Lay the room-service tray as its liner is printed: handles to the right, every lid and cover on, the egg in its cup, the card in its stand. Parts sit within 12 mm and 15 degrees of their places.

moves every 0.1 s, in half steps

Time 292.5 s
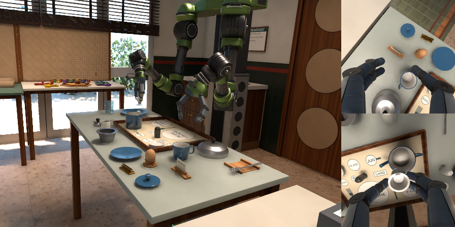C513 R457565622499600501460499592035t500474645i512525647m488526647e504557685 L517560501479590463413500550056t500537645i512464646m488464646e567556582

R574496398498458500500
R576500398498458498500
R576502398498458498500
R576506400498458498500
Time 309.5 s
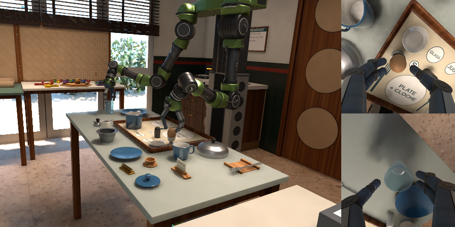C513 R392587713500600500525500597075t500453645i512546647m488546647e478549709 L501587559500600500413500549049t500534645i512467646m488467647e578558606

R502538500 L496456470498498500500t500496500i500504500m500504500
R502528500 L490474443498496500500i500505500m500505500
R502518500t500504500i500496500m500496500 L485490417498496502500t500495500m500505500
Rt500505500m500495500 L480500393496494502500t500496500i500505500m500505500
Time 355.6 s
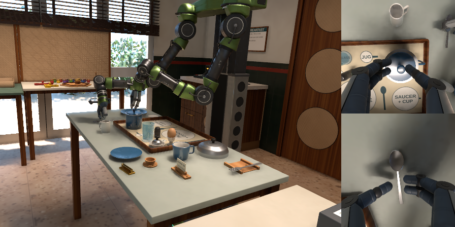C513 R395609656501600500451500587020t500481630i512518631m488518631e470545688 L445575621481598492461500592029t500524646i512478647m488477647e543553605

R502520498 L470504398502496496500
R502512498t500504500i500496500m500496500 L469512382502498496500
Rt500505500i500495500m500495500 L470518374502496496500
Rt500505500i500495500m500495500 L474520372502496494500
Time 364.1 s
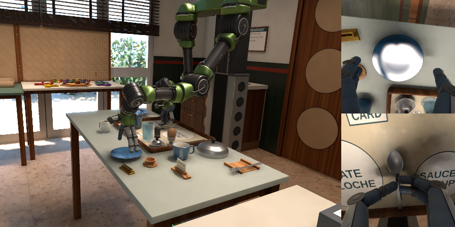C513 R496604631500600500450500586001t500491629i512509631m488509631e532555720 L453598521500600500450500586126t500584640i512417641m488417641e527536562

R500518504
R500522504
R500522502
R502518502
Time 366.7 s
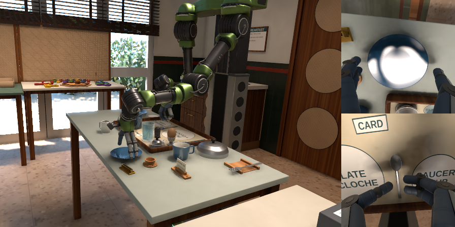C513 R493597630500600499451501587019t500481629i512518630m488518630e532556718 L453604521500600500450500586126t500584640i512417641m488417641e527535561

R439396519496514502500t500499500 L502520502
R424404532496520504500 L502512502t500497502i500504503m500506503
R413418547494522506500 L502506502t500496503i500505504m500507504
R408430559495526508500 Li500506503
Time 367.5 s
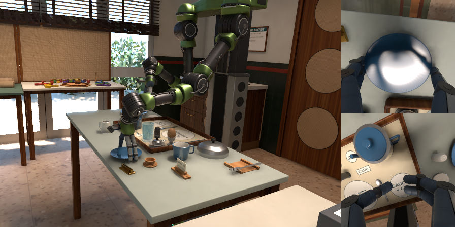C513 R463572650490599494478504597020t500481629i512518630m488518630e532557705 L453607521500600500450500586126t500577644i512426645m488426646e526534561

R419472599499530512500 Lt500497502i500503502m500501501
R424476606499530514500 Lt500494503i500508503m500503502
R432480612499530514500 Lt500492503i500508503
R441480615501530514500 Lt500492503i500507502m500506502
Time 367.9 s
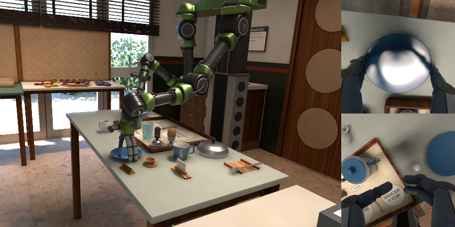C513 R449567668482598495496505600020t500481629i512518630m488518630e532558700 L453607521500600500450500586126t500577645i512426646m488426646e526534561

R449484620501530514500
R457484622503528514500
R466484627503530514500
R476484628505530514500
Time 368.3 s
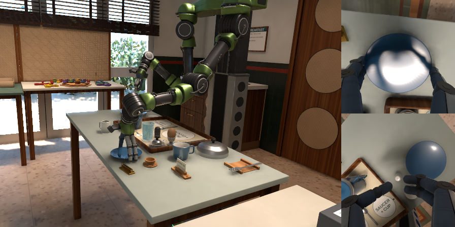C513 R441564690473596499513504599020t500481629i512518630m488518630e530558696 L453607521500600500450500586126t500576645i512426646m488426646e526534561

R486484629505530514500
R494486631507528513500
R506486630507528513500
R514486629507530511500
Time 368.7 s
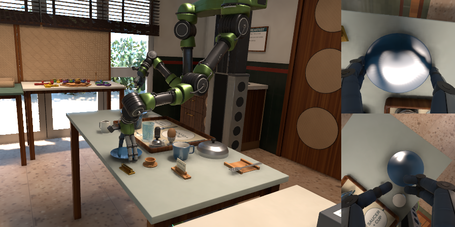C513 R440562713466594507530503595020t500481629i512518630m488518630e528558693 L453607521500600500450500586126t500576645i512426646m488426646e526534561

R524486625509530511500
R529488618509528511500
R532492602509524509500
R530494582509518507500
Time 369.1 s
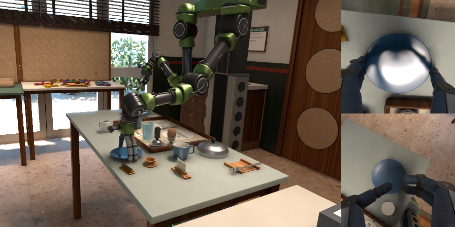C513 R445559733462591517545502589020t500481629i512518630m488518630e526558691 L453607521500600500450500586126t500576645i512427646m488426646e526534561

R524498556506512504500
R517502535504508502500
R509502517
hold
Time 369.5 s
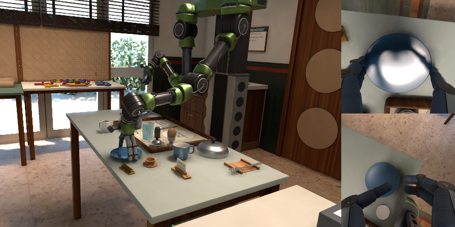C513 R448560739462590521549501587020t500481629i512518630m488518630e525558691 L453607521500600500450500586126t500576645i512427646m488426646e526534561

hold
hold
L500494500
L500490500
L498480500
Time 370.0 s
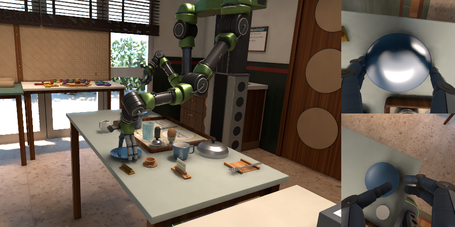C513 R448560739462590521549500587020t500481629i512518630m488518630e525558691 L453606521500600500450500586126t500576645i512427646m488426646e526534561

L496468500
L490450501500498502500
L486432503
L477410514500500504500
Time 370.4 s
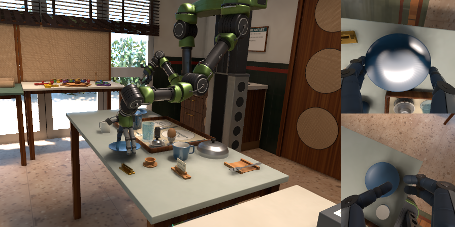C513 R448560739462590521549500587020t500481629i512518630m488518630e525558691 L451597521499600500449500586126t500576645i512427646m488427646e526535562

L472396530500502504500
L468392553500506504500
L470398573500508502500
L471410593500512502500
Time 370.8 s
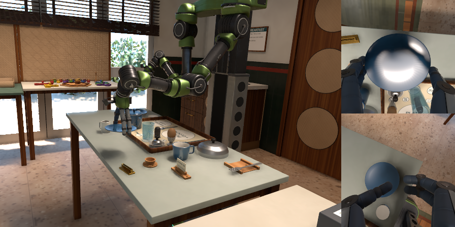C513 R448560739462590521549500587020t500481629i512518630m488518630e525558691 L445579531497600500452499588126t500576645i512427646m488427646e525535565

L474424606500514500500
L479438616498516500500
L483450622498516502500
L490462625500516502500
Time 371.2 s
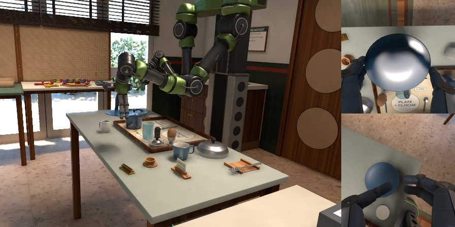C513 R448560739462590521549500587020t500481629i512518630m488518630e525558691 L441568551496600499461499592126t500576645i512427646m488427646e523538573

L494468629500516502500
L500476630500518500500
L504480632500518500500
L512486631502518500500
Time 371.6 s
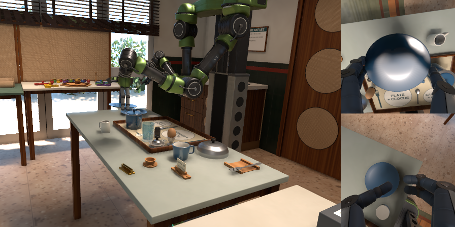C513 R448560739462590521549500587020t500481629i512518630m488518630e525558691 L440565572496600499469500595126t500576645i512427646m488427646e523541583

L516488631502518502500
L522492631502518502500
L528494628502518502500
L534496628502518500500
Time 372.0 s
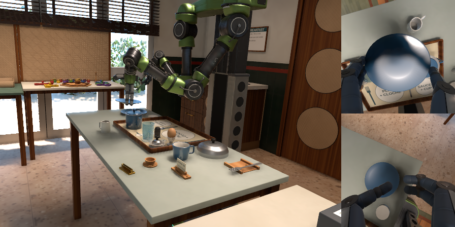C513 R448560739462590521549500587020t500481629i512518630m488518630e525558691 L444563598495600500481499598126t500576645i512427646m488427646e526545593

L540498625502520500500t500495502i500507502m500505502
L546502623502520500500
L552506620502520500500
L557510618502520500500
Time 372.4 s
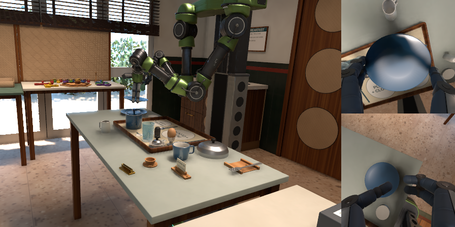C513 R447560739462590521549500587020t500481629i512518630m488518630e525558691 L452564620495600501493499600126t500576645i512428646m488427647e532548601

L565514615502520500500
L571520611504520500500
L575524607504520498500
L578534598502522498500
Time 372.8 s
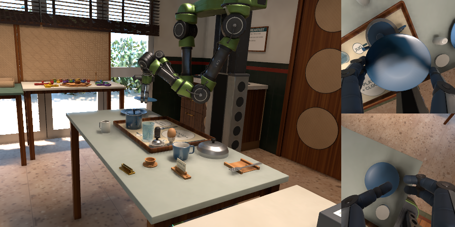C513 R448560739462590521549500587020t500481629i512518630m488518630e525558691 L462567638495600503504498600126t500576645i512428646m488427647e540552607

L581546590502522498500
L582564578500520498500
L579578566500518496500
L570592547498516496500
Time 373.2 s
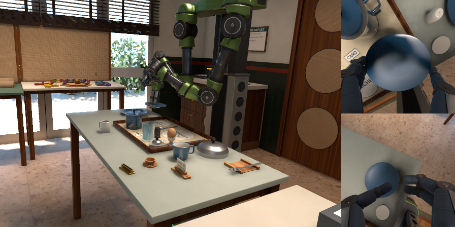C513 R448560739462590521549500587020t500481629i512518630m488518630e525558691 L478580654498600502518498598126t500576645i512428646m488427647e551555610

L558600528498514496500
L545592511498510496500
L532578500498508498500
L520554494
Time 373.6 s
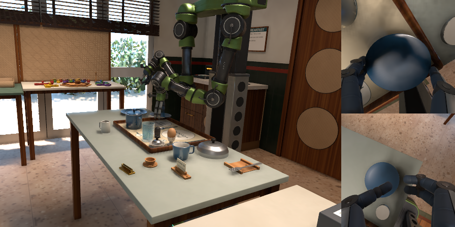C513 R448560739462590521549500587020t500481629i512518630m488518630e525558691 L485595656500600501524499597126t500576645i512428646m488427647e559557608

L514534495498502500500
L508516497
hold
L502500500
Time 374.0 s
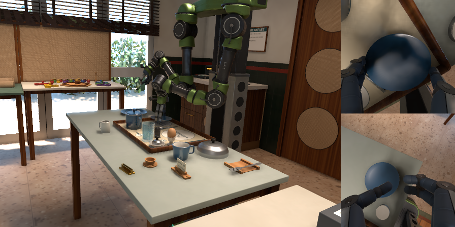C513 R448560739462590521549500587020t500481629i512518630m488518630e525558691 L486599656500600500525500597126t500576645i512428646m488427647e561558607

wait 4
L504498498
hold
hold
hold
L504504498
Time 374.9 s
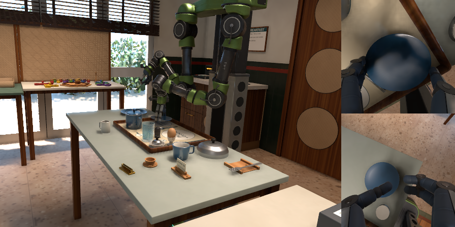C513 R448560739462590521549500587020t500481629i512518630m488518630e525558691 L486600655500600500525500597126t500576645i512428646m488427647e561558607

L506510498
L506518500
L506522500
L504522500500502500500
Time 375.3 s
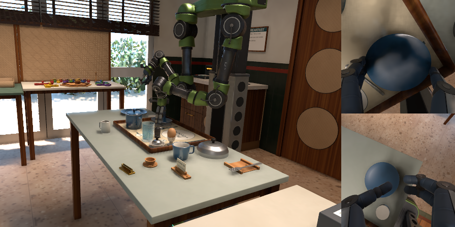C513 R448560739462590521549500587020t500481629i512518630m488518630e525558691 L487603655500600500525500597126t500576645i512428646m488427647e562558607

L504518500
L502510500
L502506500t500496501i500504501m500503501
Lt500498501i500501501m500501501
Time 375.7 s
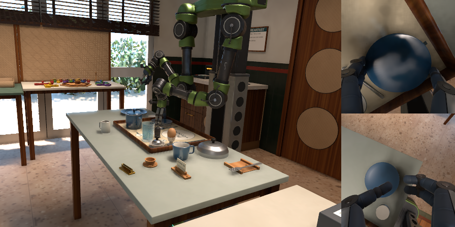C513 R448560739462590521549500587020t500481629i512518630m488518630e525558691 L487605655500600500526500597126t500577644i512428646m488427647e562558607

Lt500501500i500499500m500499500
Lt500502499i500498500m500498499
L502502500t500503498i500497499m500497498
Lt500504498i500496499m500496498
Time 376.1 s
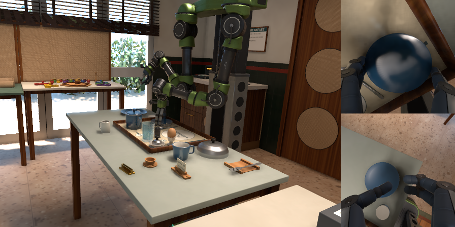C513 R448560739462590521549500587020t500481629i512518630m488518630e525558691 L487605655500600500526500597126t500579643i512425646m488425646e562558607

Lt500505497i500493497m500494497
Lt500502498
Lt500500499
Li500499499
Lm500499499
hold
